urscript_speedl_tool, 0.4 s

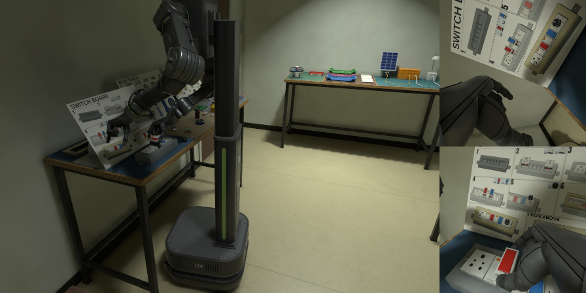R -300 491 1212, -24 78 -58, -92 0 38, 27, tips 12 11 104, 12 64 105, 5 38 53, -8 36 47, -18 35 43. L -405 429 1030, -20 86 -47, 92 0 -38, 43, tips 12 -1 104, 13 -77 105, 6 -37 62, -8 -34 55, -18 -33 50. Base. Camera 567, 0 40 92, 100 1 0

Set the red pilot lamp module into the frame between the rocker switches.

speedl(in_tool([-0.020, -0.002, 0.023, 0.00, 0.00, 0.00]), a=5) # right
rq_move(216) # right
set_thumb([0.000, 0.000, 0.000]) # right
set_index([0.000, 0.000, 0.000]) # right
set_middle([0.000, 0.000, 0.000]) # right
set_ring([0.000, 0.000, 0.000]) # right
set_little([0.000, 0.000, 0.000]) # right
speedl(in_tool([0.000, 0.000, 0.000, 0.00, 0.00, 0.00]), a=5) # left
rq_move(120) # left
set_thumb([0.000, 0.000, 0.000]) # left
set_index([0.000, 0.000, 0.000]) # left
set_middle([0.000, 0.000, 0.000]) # left
set_ring([0.000, 0.000, 0.000]) # left
set_little([0.000, 0.000, 0.000]) # left
set_base([0.000, 0.000, 0.000])
